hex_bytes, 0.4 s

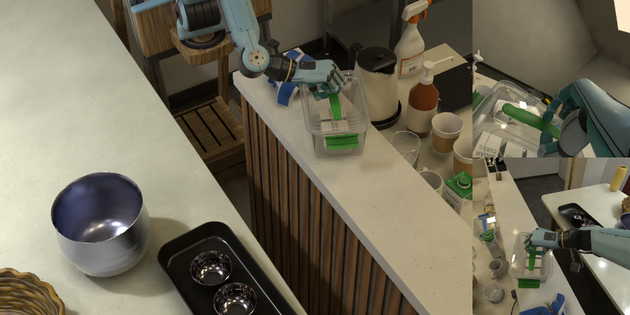R 174 1279 1422, 56 82 -11, 82 -57 -1, 13, tips 16 16 107, 21 43 116, 6 43 75, -10 40 66, -21 39 60. Camera 1425, -5 73 69, 100 7 0

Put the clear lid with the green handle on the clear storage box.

7E17EB824800800800E66800800800800800800800800800800800800800800800
